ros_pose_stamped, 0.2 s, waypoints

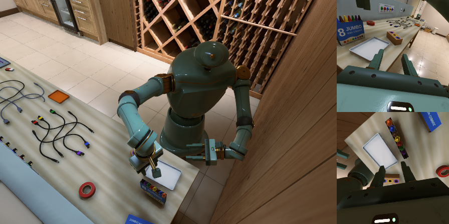R 635 -393 993, -3 7 -100, 48 -87 -8, 44. L 563 -203 921, -30 -93 -23, -95 31 -2, 50. Camera 954 -421 1658, -65 18 -74, 22 97 4
right_pose: {position: {x: 0.6353, y: -0.3933, z: 0.9928}, orientation: {x: -0.968, y: -0.248, z: 0.006, w: 0.038}}
right_gripper: {position: 0.0440}
left_pose: {position: {x: 0.5628, y: -0.2030, z: 0.9213}, orientation: {x: 0.452, y: -0.639, z: 0.371, w: 0.499}}
left_gripper: {position: 0.0500}

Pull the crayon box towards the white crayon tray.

right_pose: {position: {x: 0.6575, y: -0.3984, z: 0.9894}, orientation: {x: -0.947, y: -0.320, z: -0.001, w: 0.017}}
left_pose: {position: {x: 0.5717, y: -0.2027, z: 0.9192}, orientation: {x: 0.458, y: -0.642, z: 0.361, w: 0.498}}
